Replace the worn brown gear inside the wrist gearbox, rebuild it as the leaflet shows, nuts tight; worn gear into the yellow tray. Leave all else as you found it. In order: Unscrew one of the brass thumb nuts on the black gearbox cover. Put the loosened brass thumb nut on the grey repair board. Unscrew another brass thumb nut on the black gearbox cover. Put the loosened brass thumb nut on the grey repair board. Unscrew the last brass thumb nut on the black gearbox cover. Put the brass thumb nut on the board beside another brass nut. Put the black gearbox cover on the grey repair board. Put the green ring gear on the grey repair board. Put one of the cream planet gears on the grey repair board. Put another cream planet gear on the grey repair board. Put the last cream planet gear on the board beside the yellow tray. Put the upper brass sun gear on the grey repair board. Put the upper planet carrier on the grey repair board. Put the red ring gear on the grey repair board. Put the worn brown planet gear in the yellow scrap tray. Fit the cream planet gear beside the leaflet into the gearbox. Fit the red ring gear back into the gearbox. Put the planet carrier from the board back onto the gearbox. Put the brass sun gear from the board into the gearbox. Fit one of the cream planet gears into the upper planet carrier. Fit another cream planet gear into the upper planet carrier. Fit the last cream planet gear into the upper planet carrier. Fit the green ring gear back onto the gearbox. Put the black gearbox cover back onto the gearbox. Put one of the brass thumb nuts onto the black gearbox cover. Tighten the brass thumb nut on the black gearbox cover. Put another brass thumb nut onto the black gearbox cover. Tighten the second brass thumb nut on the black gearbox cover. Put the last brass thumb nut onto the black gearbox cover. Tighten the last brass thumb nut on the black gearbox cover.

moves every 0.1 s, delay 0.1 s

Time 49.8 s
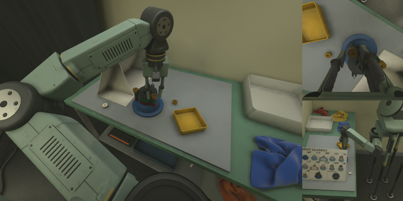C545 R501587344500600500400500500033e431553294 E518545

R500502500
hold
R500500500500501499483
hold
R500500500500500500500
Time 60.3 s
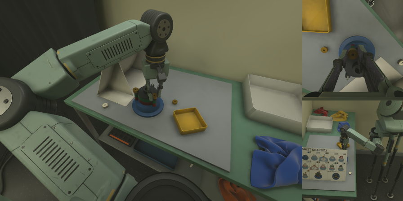C545 R501588344500600500411500454025e432547290 E518545

R499500500500441500500e501497498
R500500500500441500500e500500500
R500500500500440500500e499504502
R500500499500440500500e499504502
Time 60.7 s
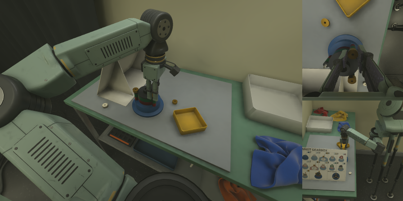C545 R501587344500600500480500402025e432546290 E518545

R500500499500440500500e500500500
R500500499500441500500e500499499
R500500499500440500500e500501501
R500500499500440500500e500500500
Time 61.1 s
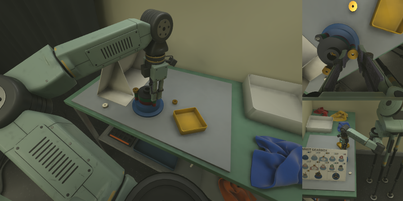C545 R501587344500600500564500423025e432547290 E518545

R500500499500440500500e500498499
R500500499500441500500e500501500
R500500499500439500500e500501501
R501500500500440500500e501498500
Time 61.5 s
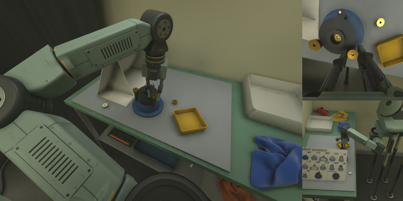C545 R501587344500600500600500502025e432546290 E518545

R501500500500440499500e500500500
R501500500500444499510e500499499
R500500500500461500506e500498499
R500500500500487500500
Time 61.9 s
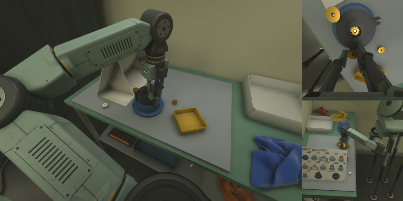C545 R501588344500600500565500576025e432546289 E518545

R501500500500519500500
R501500500500546500500
R500501500500558500500e498518510
R499501500500560500500e499508504
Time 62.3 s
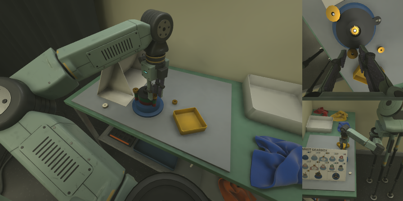C545 R501588344500600500589500546031e431552293 E518545

R500500500500561500500e500502501
R500500500500561500500e501501501
R500500500500559500500e500503502
R500499500500559500500e500501501
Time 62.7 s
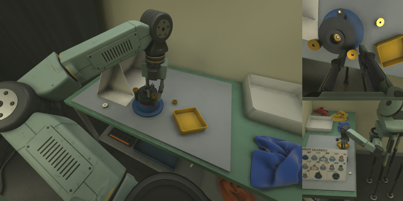C545 R501587344500600500595500469031e431552293 E518545

R500500500500559500500e501497499
R500500500500561500500e500498499
R500500500500561500500e500501501
R500500500500560500500e500498499
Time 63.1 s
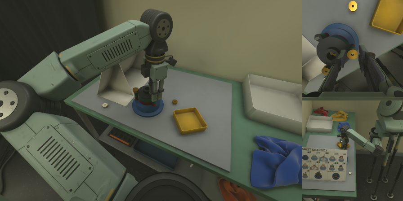C545 R501587344500600500536500407031e431552293 E518545

R500500500500560500500e500497498
R500500500500561500500e500500500
R500500500500560500500e500500500
R500500500500559500500e500503502
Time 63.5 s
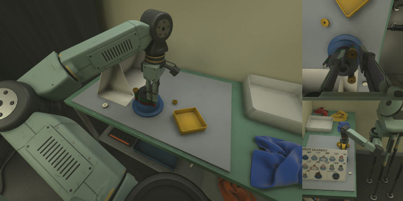C545 R501587344500600500448500414031e431552293 E518545

R500500500500559500500e500503502
R500500500500556500490e500497498
R500500500500538500500e500494496
R500500500500517500500
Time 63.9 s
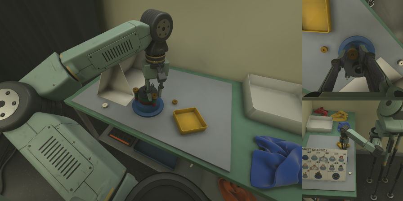C545 R501587344500600500400500491030e431552293 E518545

R500500500500506500500
hold
hold
hold
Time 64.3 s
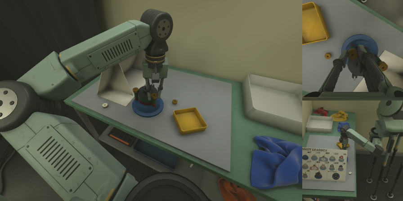C545 R501587344500600500400500500025e431552293 E518545

hold
R500500500500475500500
R500500500500450500500
R500500500500440500500e502484490
R500500500500439500500e501494497
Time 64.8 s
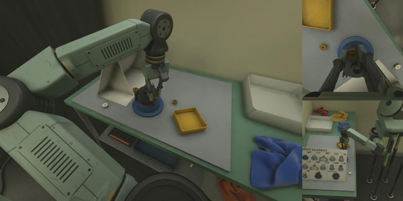C545 R501587344500600500416500446025e432546290 E518545

R499500500500439500500e500497498
R499500500500440500500e500498498
R499500500500440500500e500502501
R500500500500439500500e499505503
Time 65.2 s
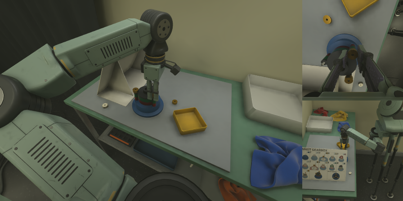C545 R501587344500600500491500400025e432546289 E518545

R500500500500440500500e500501501
R500500500500440500500e500500500
R499500499500441500500e500502501
R500500499500440500500e500500500
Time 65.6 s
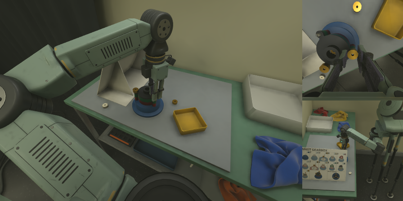C545 R501587344500600500563500423025e432546290 E518545

R500500499499440500500e501498499
R500500499499441500500e500500500
R500500499500440500500e500500500
R500500499500440500500e500498499
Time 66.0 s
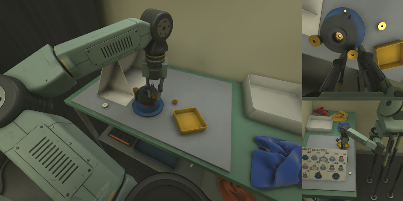C545 R501587344500600500600500502025e432546290 E518545

R500500499500440500500e500500500
R500500499500443500510e500500500
R500500500500463500506
R500500500500487500500
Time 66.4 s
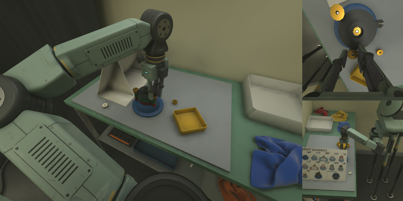C545 R501587344500600500563500578031e432546289 E518545

R501500500500519500500
R500500500500546500500e497525515
R500500500500558500500e498520512
R500500500500559500500e500508505
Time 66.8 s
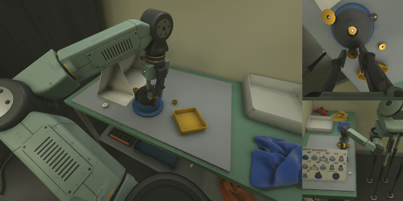C545 R501587344500600500589500545031e431550292 E518545

R500500500500560500500e500503502
R500500500500559500500e500501501
R500500500500560500500e500502502
R500500500500561500500e501500501
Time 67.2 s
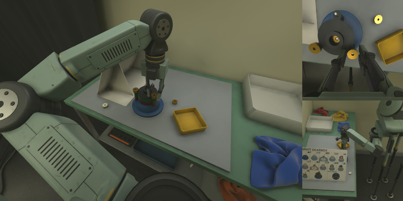C545 R501587344500600500586500448031e431553293 E518545

R500501500500559500500e501496498
R500500500500560500500e500499499
R500500500500561500500e500501501
R500500500500559500500e500498499
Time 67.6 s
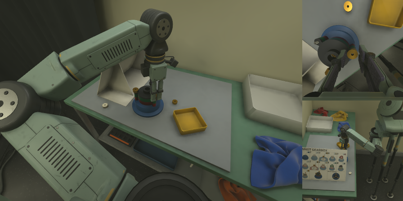C545 R501587344500600500513500401031e431553293 E518545

R500500500500559500500e500498499
R500500500500560500500e500501501
R500500500500560500500e500499499
R500500500500559500500e500502501
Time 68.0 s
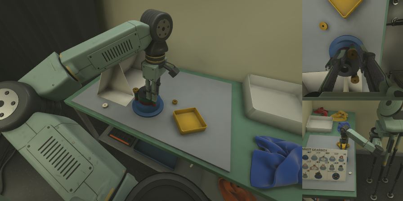C545 R501587344500600500432500427031e431552293 E518545

R500500500500561500500e500504502
R500500500500556500490e500498499
R500500500500537500500e500495497
R500500500500517500500
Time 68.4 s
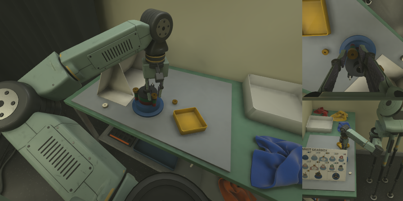C545 R501587344500600500400500491028e431553293 E518545

R500500500500506500500
hold
hold
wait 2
R500500500500475500500
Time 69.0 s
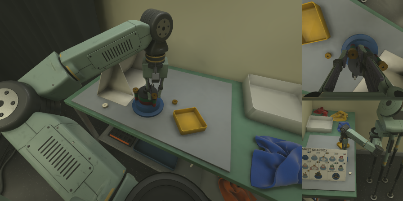C545 R501587344500600500400500501025e431552293 E518545

R500500500500450500500
R499500500500440500500e502483489
R499500500500439500500e501494496
R500500500500440500500e501496498
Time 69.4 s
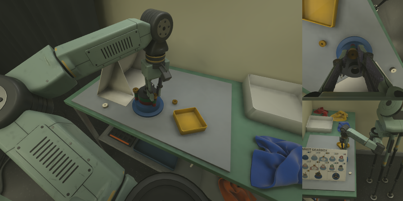C545 R501587344500600500423500436025e432546290 E518545

R500500500500440500500e500498499
R500500500500440500500e500501501
R500500499500440500500e499505503
R500500499500440500500e500502501
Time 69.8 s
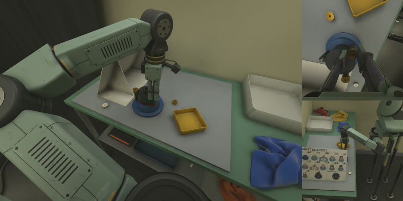C545 R501587344500600500502500400025e432547290 E518545

R500500499500440500500e500500500
R500500499500439500500e500502501
R500500499500440500500e500500500
R500500499500440500500e500498499
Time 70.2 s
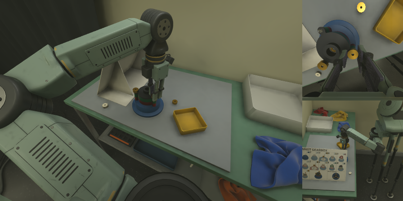C545 R501587344500600500572500430025e432547290 E518545

R500500500500441500500e500500500
R500500500500439500500e500501500
R500500500500439500500e500498499
R501500500500440500500e500499500
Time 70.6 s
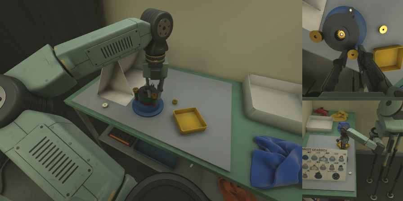C545 R501587344500600500599500513025e432546290 E518545

R501500500500444500510e500499499
R500500500500463499506
R500500500500486500500e499501500
R500500500500519500500
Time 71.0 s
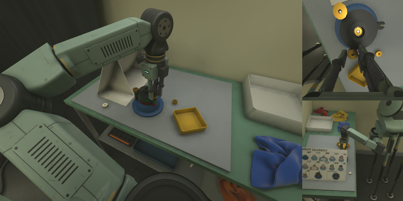C545 R501587344500600500561500579031e432545289 E518545

R500500500500546500500
R500500500500558500500e498516509
R500500500500560500500e500507505
R500500500500560500500e500502502
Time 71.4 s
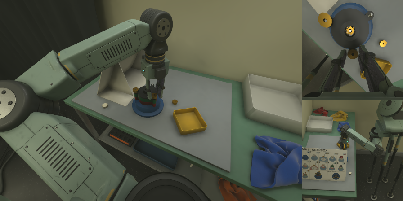C545 R501587344500600500597500526031e431552293 E518545

R500501500500561500500e500498499
R500501500500560500500e500502501
R500500500500561500500e500503502
R500500500500560500500e500499499
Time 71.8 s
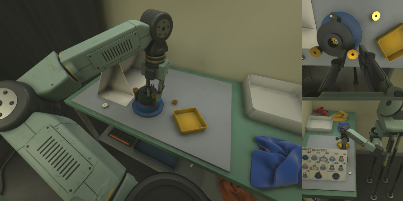C545 R501587344500600500580500440031e431553294 E518545

R500500500500560500500e500499499
R500499500500560500500e500501501
R500500500500559500500e500498499
R500500500500559500500e500497498
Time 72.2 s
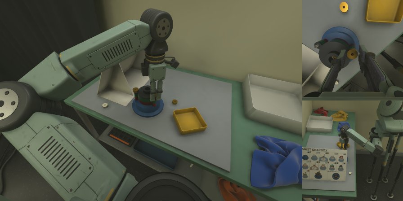C545 R501587344500600500513500401031e431553293 E518545

R500500500500560500500e500502501
R500500500500560500500e500500500
R500500500500560500500e500497498
R500500500500560500500e500502501
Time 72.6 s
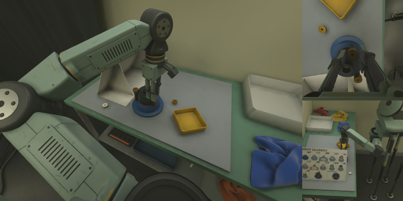C545 R501587344500600500423500436031e431552293 E518545

R500500500500556500490e500501501
R500500500500537500500e500497498
R500500500500517500500
hold
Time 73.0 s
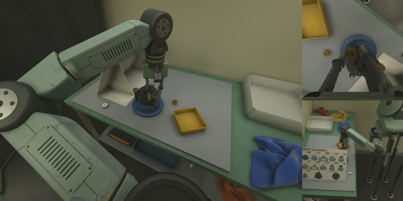C545 R501587344500600500400500495026e431552293 E518545

R499500500500501500500
hold
hold
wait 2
R499500500500475500500
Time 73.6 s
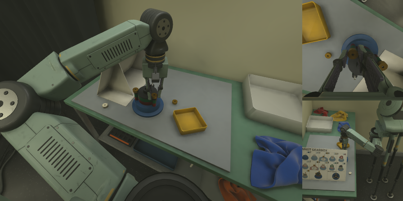C545 R501587344500600500400500500025e431552293 E518545

R499500500500450500500
R499500500500439500500e503483490
R499500500499440500500e501494497
R499500499499439500500e501496498
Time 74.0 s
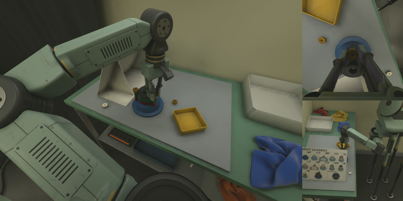C545 R501587344500600500423500436025e432547290 E518545

R500500499500440500500e500498499
R500500499500440501500e500501501
R500500499499439500500e500504503
R500500499500440500500e500501501
